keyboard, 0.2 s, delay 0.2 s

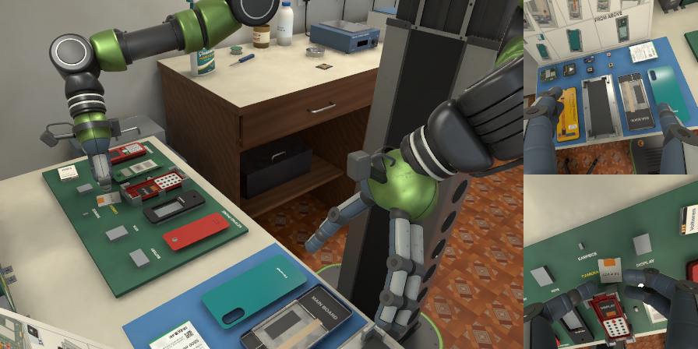R -293 447 629, 1 100 -3, -43 3 90, 32, tips 0 -25 129, 12 24 131, -12 24 130. L 108 337 311, -43 82 -37, -40 19 89, 126, tips 0 75 145, 12 -74 147, -12 -74 147. Base. Camera 491, 1 55 84, 100 -3 0

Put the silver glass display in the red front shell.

R> f13 x1
